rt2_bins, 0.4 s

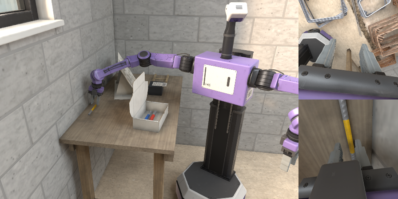R 448 -743 47, 8 -15 -99, 48 -86 17, 30. L 505 468 162, -1 -1 -100, 97 -23 -1, 52. Base. Camera 1444 499 801, -72 -55 -43, -61 79 0

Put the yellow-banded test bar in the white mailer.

0 130 126 112 128 128 128 174 128 128 128 128 128 128 114 128 128 128
